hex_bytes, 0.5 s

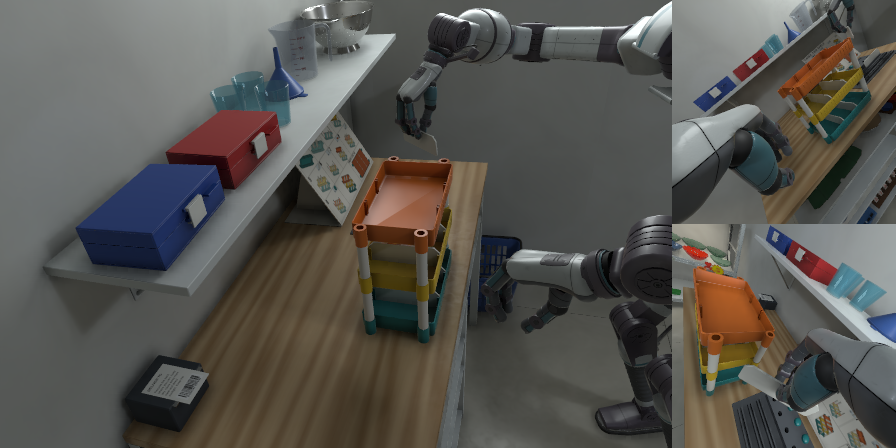R 154 570 1260, 1 100 -7, -91 -2 -42, 0, tips 21 49 152, 33 68 155, 8 68 154. L 222 611 601, -23 97 11, 76 25 -61, 20, tips 22 -38 153, 34 -78 154, 9 -78 154. Base. Camera 883, -6 55 83, 99 12 0

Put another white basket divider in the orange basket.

C35B685C27D87FB41CFFF800800800800800800800800800800800800800800800D3A800800800800800800800800800800800800
